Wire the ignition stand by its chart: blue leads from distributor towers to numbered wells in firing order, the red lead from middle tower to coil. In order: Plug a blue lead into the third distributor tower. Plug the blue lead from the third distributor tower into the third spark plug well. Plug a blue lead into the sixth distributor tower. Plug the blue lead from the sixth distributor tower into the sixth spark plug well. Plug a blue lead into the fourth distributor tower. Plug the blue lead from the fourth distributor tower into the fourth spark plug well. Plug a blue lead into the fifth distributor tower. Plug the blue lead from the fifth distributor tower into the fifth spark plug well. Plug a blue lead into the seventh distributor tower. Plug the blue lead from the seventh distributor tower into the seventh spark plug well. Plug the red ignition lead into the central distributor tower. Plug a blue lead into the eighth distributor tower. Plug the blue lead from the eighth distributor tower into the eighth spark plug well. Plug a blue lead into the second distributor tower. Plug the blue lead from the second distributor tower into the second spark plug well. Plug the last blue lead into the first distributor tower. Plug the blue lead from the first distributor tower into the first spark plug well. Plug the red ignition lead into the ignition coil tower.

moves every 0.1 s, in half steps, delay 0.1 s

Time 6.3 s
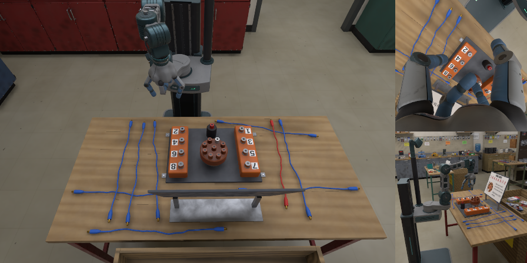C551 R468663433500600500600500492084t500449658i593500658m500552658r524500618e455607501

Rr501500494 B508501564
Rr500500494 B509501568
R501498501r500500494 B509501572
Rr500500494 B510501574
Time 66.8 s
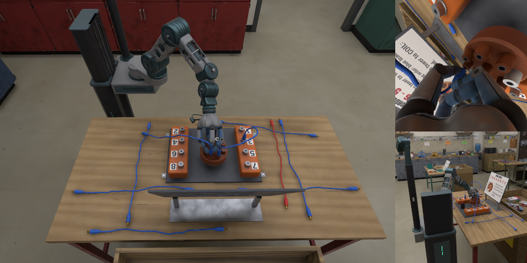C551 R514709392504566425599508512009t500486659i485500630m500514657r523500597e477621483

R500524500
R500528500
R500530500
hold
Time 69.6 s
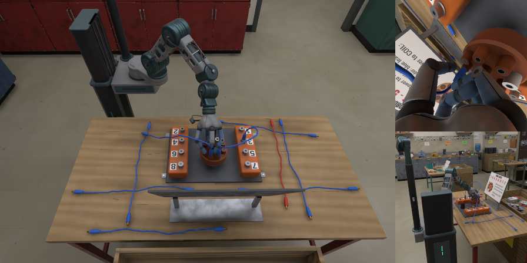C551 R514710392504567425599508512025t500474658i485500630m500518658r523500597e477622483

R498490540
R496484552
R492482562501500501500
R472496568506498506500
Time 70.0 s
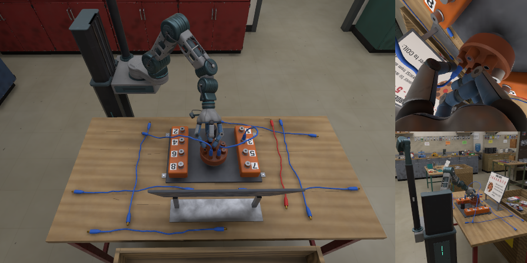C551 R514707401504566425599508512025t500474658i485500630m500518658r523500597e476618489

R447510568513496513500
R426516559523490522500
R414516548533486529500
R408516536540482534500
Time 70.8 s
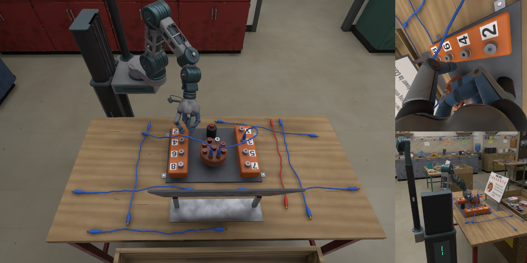C551 R485712423491589455588528538025t500474658i485500630m500518658r523500597e456609495

R407532524545476525500
R408536525547476524500
R408538525547478521500
R407540526544480518500
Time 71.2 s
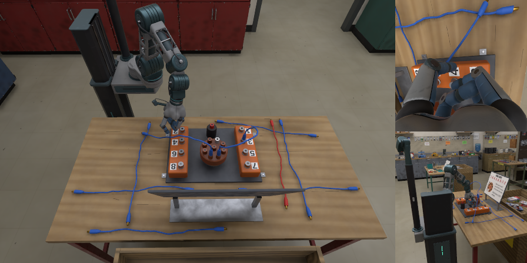C551 R466718430480597483574526562025t500474658i485500630m500518658r523500597e450610487

R406540528538480515500
R406540531531484511500
R408540531524488507500
R418534526516494504500
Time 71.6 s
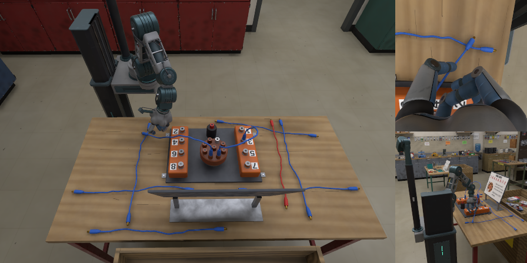C551 R446727437471595507562513577025t500474658i485500630m500518658r523500597e446612477

R434526522509496503500
R462514513
hold
hold
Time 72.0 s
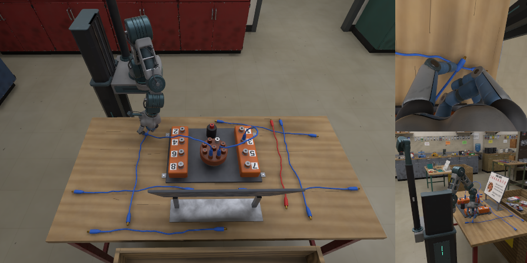C551 R432733442469594514559508580025t500474658i485500630m500518658r523500597e441613473

hold
hold
R494520506500494500500
R487540510499488499500
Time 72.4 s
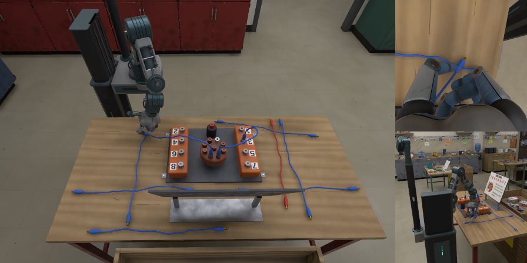C551 R432733442469594514559508580025t500474658i485500630m500518658r523500597e441613473

R486544511
R487534510500496500500
R492524506
R497516503
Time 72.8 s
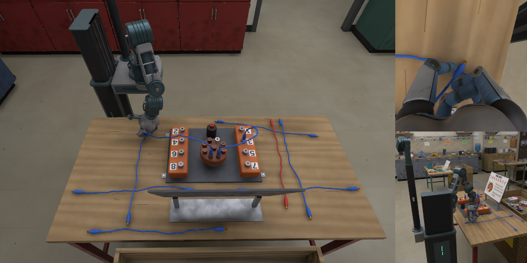C551 R429741444468594512554508584025t500474658i485500630m500518658r523500597e442616468

hold
hold
hold
hold
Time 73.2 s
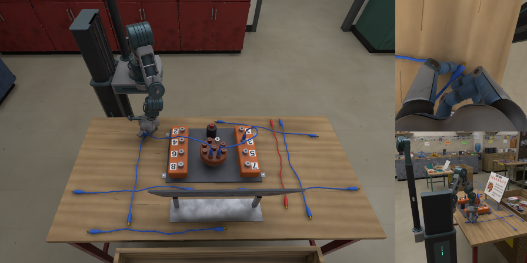C551 R429742444468594512554508584024t500474658i485500630m500517657r523500597e443617467

hold
Rt500502500m500499501
Rt500513499m500485491
Rt500515498m500484492
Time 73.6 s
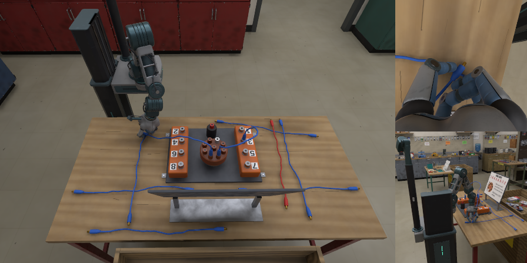C551 R429742444468594512554508584023t500474658i485500630m500517657r523500597e442617467

Rt500516496m500484491
Rt500518494m500486491
Rt500519493m500485490
R500502500
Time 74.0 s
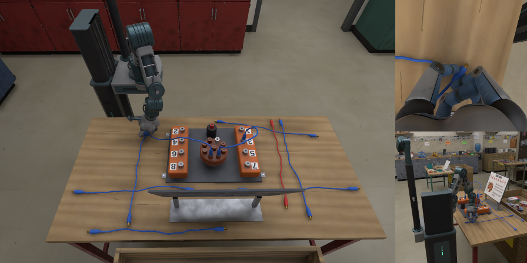C551 R429743444468594512554508584010t500482659i485500630m500511654r523500597e443617467

Rm500483489
hold
hold
R501488501
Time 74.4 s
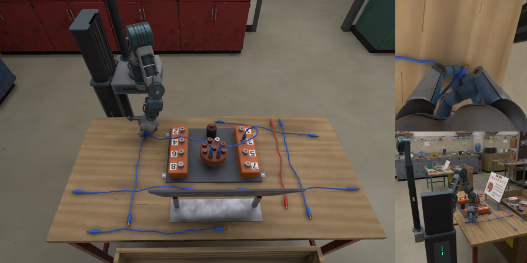C551 R429743444468594511554508584009t500484659i485500630m500512654r523500597e443617467

R503474500500500497500
R511464480498500484500
R519460460497498469500
R524462450494494452500
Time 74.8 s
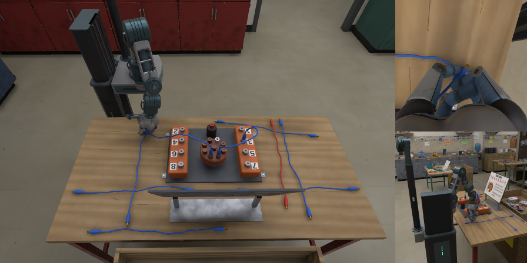C551 R430738443472595511554507584009t500484659i485500630m500512654r523500597e439614471

R526464453491492441500
R532466456488492435500
R539466454484492437500
R550464451478490442500
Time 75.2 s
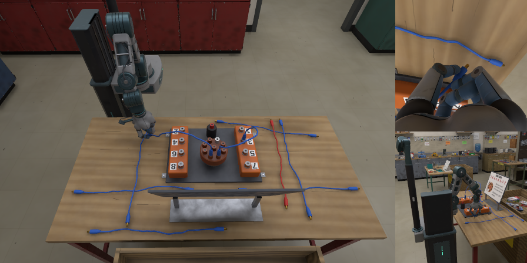C551 R438730431515599502549491587009t500484659i485500630m500512654r523500597e423610475

R560464447473488448500
R567466448470488454500
R570468451467490456500
R573470454466490455500
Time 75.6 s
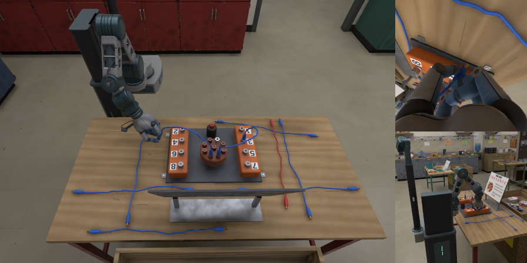C551 R452723420548587486538494592009t500484659i485500630m500512654r523500597e414611473

R573474454468492455500
R572478455474494461500
R569484458478496468500
R562488465486496478500
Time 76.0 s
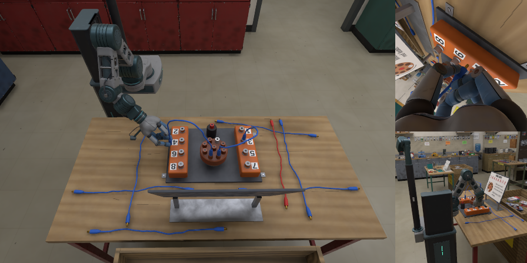C551 R467717410570566473532504595009t500484659i485500630m500512654r523500597e411616463

R551494471491498486500
R539496477494500492500
R531498483
R517498489
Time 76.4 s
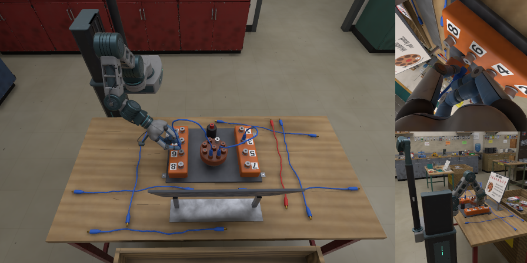C551 R477715404576558471531506595009t500484659i485500630m500512654r523500597e413620456

hold
hold
hold
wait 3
R501502501497498506500
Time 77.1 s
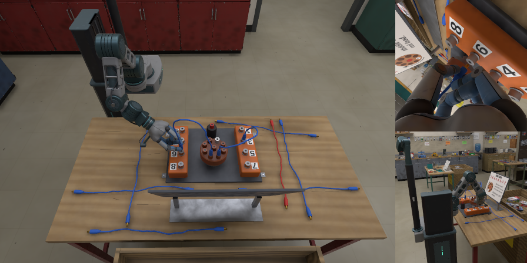C551 R478715403576558470532507595009t500484659i485500630m500512654r523500597e415621455

R503504500494494509500
R504504501
R500508500500498503500
R499510501
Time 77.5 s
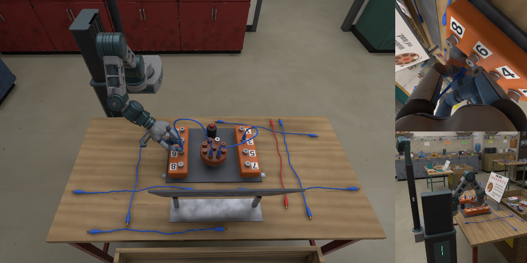C551 R479716403575560471529510595009t500484659i485500630m500512654r523500597e416621456

R500512500
R500512500
R500514500
R501510501
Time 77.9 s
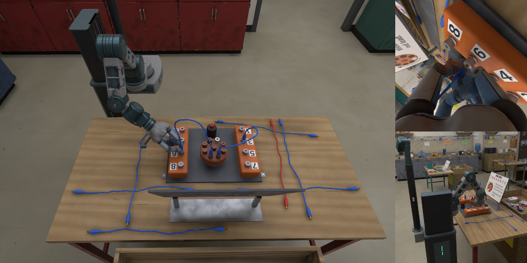C551 R478718403575560471529510595009t500484659i485500630m500512654r523500597e416622454

hold
hold
hold
R501508501
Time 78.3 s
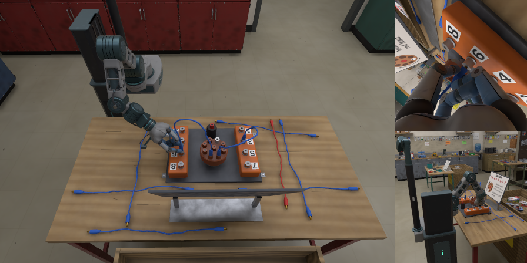C551 R478719403575560471529510595009t500484659i485500630m500512654r523500597e416622454

R501514501
R500520500
R500526500
R501528501
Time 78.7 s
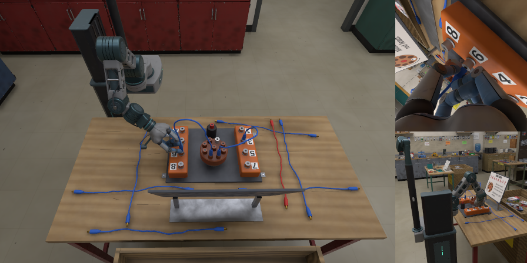C551 R478720403575560471529510595009t500484659i485500630m500512654r523500597e416623453

R503524500
hold
R503518500
hold
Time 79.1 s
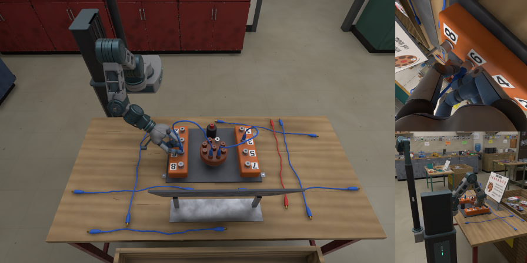C551 R478721403575559471529511595008t500484659i485500630m500512654r523500597e415624451

hold
R503506500
R504498501
R504496501
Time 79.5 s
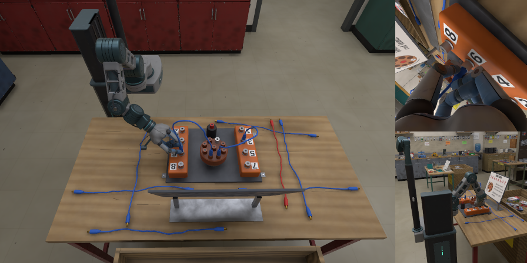C551 R478721403575560471529510595009t500484659i485500630m500512654r523500597e416624452

hold
hold
Rt500500498m500501498
Rt500490498m500507499
hold
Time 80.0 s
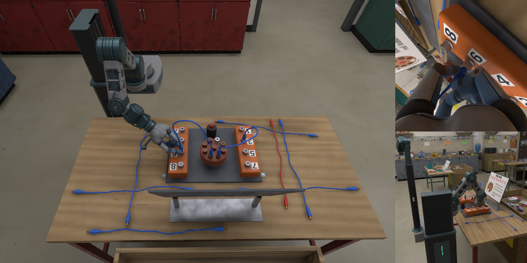C551 R478721403574560471529510595010t500484659i485500630m500513654r523500597e416623453

Rt500490497m500507499
Rt500490499m500503502
Rt500496500m500497502
Rt500500501m500493500
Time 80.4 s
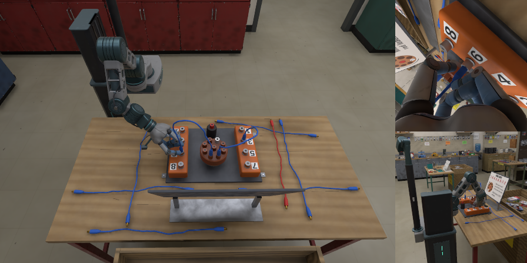C551 R479721403574560472529510595026t500474657i485500630m500519653r523500597e416623453

Rt500504501m500494500
Rm500497501
Rm500499502
Rm500499502
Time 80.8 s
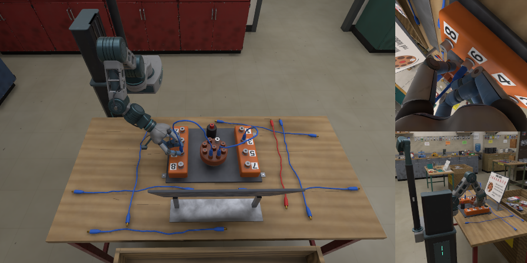C551 R479721403574560472529510595022t500473658i485500630m500514654r523500597e416623453

Rm500498502
hold
R496500501m500500502
R489498503m500502502
R479494507m500505502
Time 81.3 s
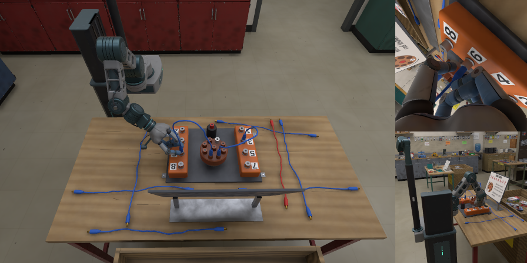C551 R478720403574560471529510595021t500473658i485500630m500514658r523500597e416623453

R469490512m500503501
R458496523506502503500m500501499
R450506543516506507500
R450514551527514515500
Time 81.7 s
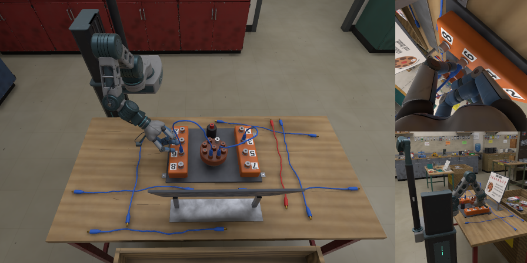C551 R471720407573562472530507595024t500473658i485500630m500517658r523500597e412621456

R455514551540522525500
R464514546547528532500
R466512540548534536500
R469512537546536539500
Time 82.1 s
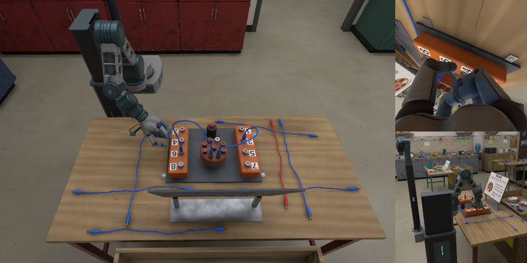C551 R461723418557580481546488588023t500473658i485500630m500516657r523500597e414614466

R472510534543538539500
R472512534543540539500
R468512536541542538500
R468514536543542534500
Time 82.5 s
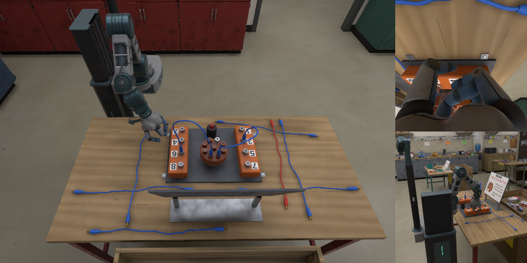C551 R455725425534594495570479569023t500473658i485500630m500516657r523500597e423611474

R468514536546542531500
R468514536548540531500
R468514533550538529500
R469516534550536529500
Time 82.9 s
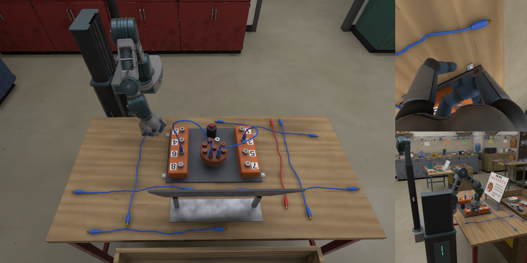C551 R446729435513596523592480533024t500473658i485500630m500516657r523500597e428613470

R466518534550536532500
R464518540547532535500
R458520546541528535500
R455520549531522531500
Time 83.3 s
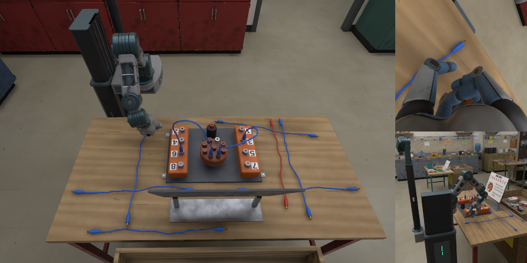C551 R439732444502585553600495504024t500473658i485500630m500516657r523500597e430621457

R455518549521514521500
R468512538511506511500
R485506519503502506500
hold
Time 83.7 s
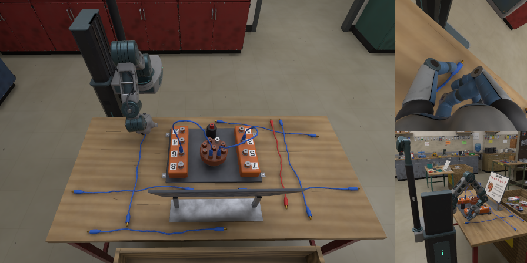C551 R431735453498576565600508494024t500473658i485500630m500516657r523500597e429626451

hold
hold
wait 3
R501502501
hold
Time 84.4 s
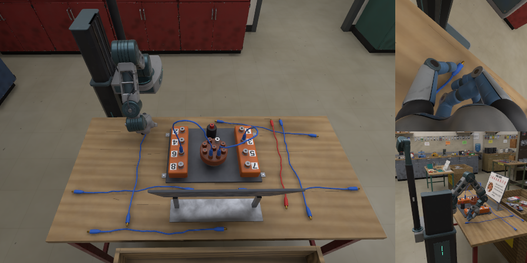C551 R431735453497577564599509494024t500473658i485500630m500516657r523500597e429626452

hold
hold
R499518507501506499500
R499534516501512499500
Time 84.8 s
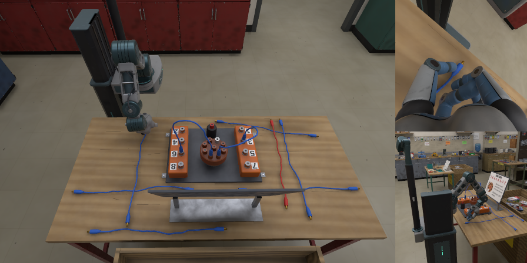C551 R431736453497577564599509494024t500473658i485500630m500516657r523500597e429626452

R502538518
R503532517
R503524511
R501516504
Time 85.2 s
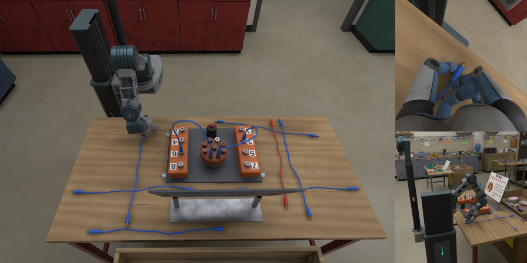C551 R432743457501576565599508489024t500473658i485500630m500516657r523500597e428629448

R500510500
hold
Rm500503503
Rm500502503
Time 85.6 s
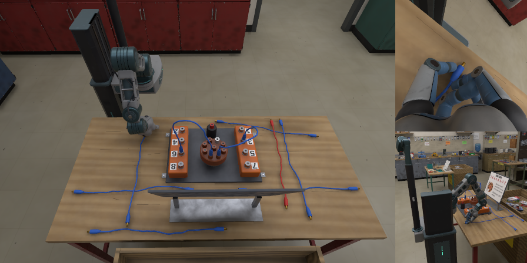C551 R432744457501576565599507490022t500473658i485500630m500514656r523500597e428630447

hold
Rm500503503
Rm500505503
Rt500502500m500504503
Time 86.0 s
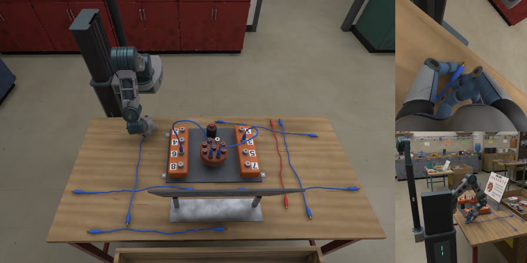C551 R432744457501576565599507490021t500473658i485500630m500514657r523500597e428630447

Rt500513500m500501501
Rt500515498m500485492
Rt500516497m500484491
Rt500518494
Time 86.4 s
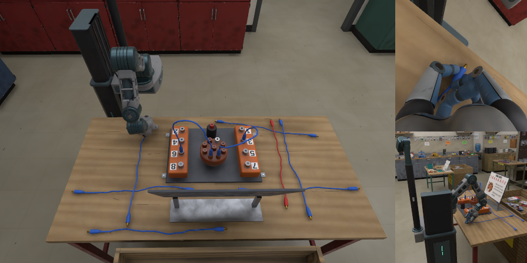C551 R432744457501576565599507489011t500482658i485500630m500512656r523500597e428630447

Rt500519493
hold
Rt500516493
Rm500483491
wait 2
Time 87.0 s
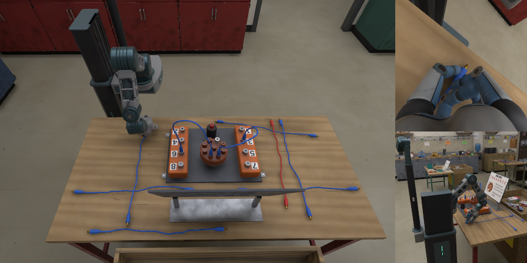C551 R431744457501576565599508489009t500485659i485500630m500514657r523500597e428630447

R501494501
R501478501
R500448506
R500420508497500500500
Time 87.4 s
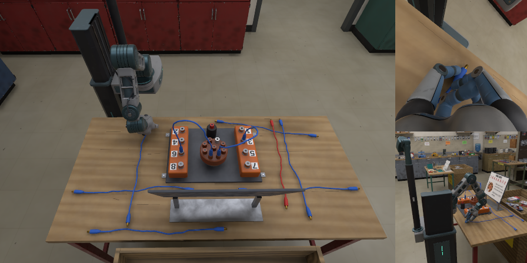C551 R432741457501576565599508489009t500487659i485500630m500515658r523500597e428629449

R500402511493500501500
R500392514492500503500m500482490
R500386514489498503500
R500386514486498503500
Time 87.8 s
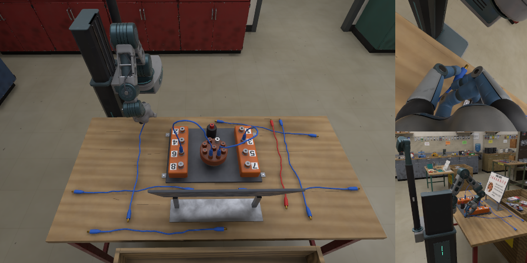C551 R432723459500580561599509489009t500487659i485500630m500515658r523500597e428616465

R500386514480498503500
R500386514477500503500
R502386516472502503500
R503388514466502503500
